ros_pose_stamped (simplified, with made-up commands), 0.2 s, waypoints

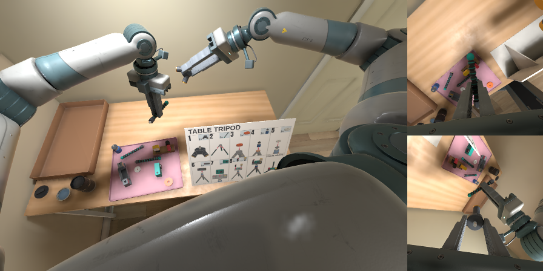R 580 -175 1221, 31 76 -58, -25 65 72, 40. L 543 -16 1101, -14 11 -98, -71 -71 2, 13. Base. Camera 117 -29 1611, 44 -19 -87, -40 -92 0
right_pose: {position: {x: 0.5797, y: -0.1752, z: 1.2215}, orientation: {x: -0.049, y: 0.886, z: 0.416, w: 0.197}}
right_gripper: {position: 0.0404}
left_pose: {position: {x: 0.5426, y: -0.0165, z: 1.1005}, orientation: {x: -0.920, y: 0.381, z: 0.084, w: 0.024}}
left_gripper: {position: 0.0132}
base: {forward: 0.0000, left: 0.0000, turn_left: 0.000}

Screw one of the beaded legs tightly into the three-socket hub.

right_pose: {position: {x: 0.5794, y: -0.1751, z: 1.2216}, orientation: {x: -0.049, y: 0.886, z: 0.417, w: 0.197}}
right_gripper: {position: 0.0309}
left_pose: {position: {x: 0.5714, y: -0.0309, z: 1.1465}, orientation: {x: -0.992, y: 0.064, z: 0.087, w: 0.060}}
left_gripper: {position: 0.0075}
base: {forward: 0.0002, left: 0.0000, turn_left: 0.000}
